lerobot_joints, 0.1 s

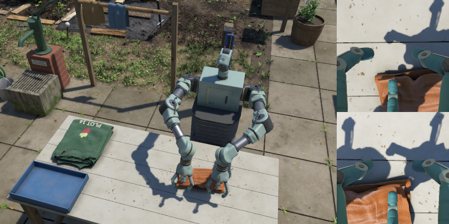R joints 105 9 -120 58 -96 74 -35, 696 -89 67, 30 0 -95, -46 -87 -15, 67, tips 0 -42 147, 36 21 147, -36 20 147. L joints 107 12 -122 65 -95 71 -31, 682 100 67, 30 0 -95, 47 -87 15, 67, tips 0 42 146, 36 -21 146, -36 -21 146. Torso joints 248. Base. Camera 1659 89 1523, -71 -19 -68, -27 96 1
{"right_j1.pos": 104.7, "right_j2.pos": 9.4, "right_j3.pos": -119.8, "right_j4.pos": 58.4, "right_j5.pos": -96.4, "right_j6.pos": 73.8, "right_j7.pos": -35.3, "right_grip.pos": 47, "right_thumb_x.pos": 0.0, "right_thumb_y.pos": -42.1, "right_thumb_z.pos": 146.9, "right_index_x.pos": 36.1, "right_index_y.pos": 20.8, "right_index_z.pos": 146.5, "right_middle_x.pos": -35.8, "right_middle_y.pos": 20.3, "right_middle_z.pos": 146.6, "left_j1.pos": 106.9, "left_j2.pos": 12.0, "left_j3.pos": -122.1, "left_j4.pos": 64.7, "left_j5.pos": -95.2, "left_j6.pos": 71.3, "left_j7.pos": -31.3, "left_grip.pos": 47, "left_thumb_x.pos": 0.0, "left_thumb_y.pos": 41.8, "left_thumb_z.pos": 146.4, "left_index_x.pos": 36.2, "left_index_y.pos": -20.7, "left_index_z.pos": 146.4, "left_middle_x.pos": -36.2, "left_middle_y.pos": -20.8, "left_middle_z.pos": 146.2, "t1.pos": 248.4, "forward.pos": 0.0, "left.pos": 0.0, "turn_left.pos": 0.0}

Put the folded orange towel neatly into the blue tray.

{"right_j1.pos": 105.3, "right_j2.pos": 11.2, "right_j3.pos": -119.0, "right_j4.pos": 60.6, "right_j5.pos": -95.0, "right_j6.pos": 74.6, "right_j7.pos": -39.9, "right_grip.pos": 49, "right_thumb_x.pos": 0.0, "right_thumb_y.pos": -43.2, "right_thumb_z.pos": 146.9, "right_index_x.pos": 37.5, "right_index_y.pos": 21.8, "right_index_z.pos": 146.5, "right_middle_x.pos": -37.4, "right_middle_y.pos": 21.0, "right_middle_z.pos": 146.6, "left_j1.pos": 107.7, "left_j2.pos": 13.6, "left_j3.pos": -121.6, "left_j4.pos": 67.1, "left_j5.pos": -94.1, "left_j6.pos": 71.9, "left_j7.pos": -33.8, "left_grip.pos": 50, "left_thumb_x.pos": 0.0, "left_thumb_y.pos": 42.9, "left_thumb_z.pos": 146.4, "left_index_x.pos": 37.7, "left_index_y.pos": -21.4, "left_index_z.pos": 146.4, "left_middle_x.pos": -37.7, "left_middle_y.pos": -21.5, "left_middle_z.pos": 146.2, "t1.pos": 248.4, "forward.pos": 0.0, "left.pos": 0.0, "turn_left.pos": 0.0}
